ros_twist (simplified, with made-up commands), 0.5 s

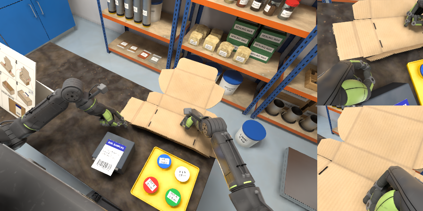R 535 -145 12, -14 42 -90, 98 16 -9, 0, tips 21 44 80, 18 42 122, 6 44 74, -10 40 66, -22 39 60. L 330 75 70, -46 -63 -63, -82 2 57, 0, tips 32 -78 94, 28 -109 122, 5 -40 64, -10 -37 59, -22 -37 54. Base. Camera 100 -181 702, 55 21 -81, 45 -89 7

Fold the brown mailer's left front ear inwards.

right_twist: {linear: {x: 0.001, y: -0.001, z: 0.000}, angular: {x: 0.00, y: 0.00, z: 0.00}}
right_gripper: {position: 0.000}
right_thumb: {thumb_x: 0.000, thumb_y: 0.000, thumb_z: 0.000}
right_index: {index_x: 0.002, index_y: -0.006, index_z: -0.001}
right_middle: {middle_x: 0.000, middle_y: 0.000, middle_z: 0.000}
right_ring: {ring_x: 0.000, ring_y: 0.000, ring_z: 0.000}
right_little: {little_x: 0.000, little_y: 0.000, little_z: 0.000}
left_twist: {linear: {x: 0.082, y: -0.039, z: 0.005}, angular: {x: 0.00, y: 0.00, z: 0.00}}
left_gripper: {position: 0.000}
left_thumb: {thumb_x: 0.000, thumb_y: 0.000, thumb_z: 0.000}
left_index: {index_x: 0.000, index_y: 0.000, index_z: 0.000}
left_middle: {middle_x: 0.000, middle_y: 0.000, middle_z: 0.000}
left_ring: {ring_x: 0.000, ring_y: 0.000, ring_z: 0.000}
left_little: {little_x: 0.000, little_y: 0.000, little_z: 0.000}
cmd_vel: {linear: {x: 0.000, y: 0.000}, angular: {z: 0.000}}
